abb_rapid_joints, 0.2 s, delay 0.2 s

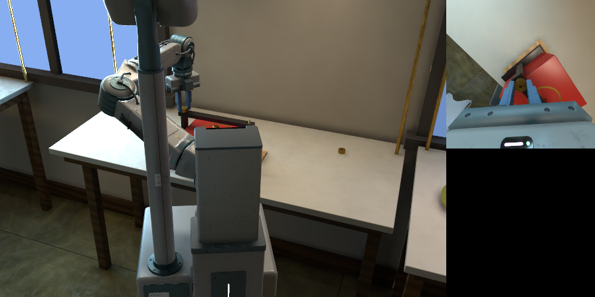R joints -59 67 -97 93 67 95 114, 571 100 202, 0 0 -100, 50 -87 0, 25. Torso joints 420. Base. Camera -1002 67 939, 86 -6 -50, -7 -100 0
MoveAbsJ [-58.9,67.2,-96.6,93.3,66.8,95.0,113.6], vmax, fine, tool0;
g_MoveTo 24.5;
Set_torso [420.0];
Set_base [0.0,0.0,0.0];

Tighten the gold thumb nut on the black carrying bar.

MoveAbsJ [-58.6,70.0,-98.9,93.5,69.3,97.4,140.1], vmax, fine, tool0;
g_MoveTo 15.0;
Set_torso [421.1];
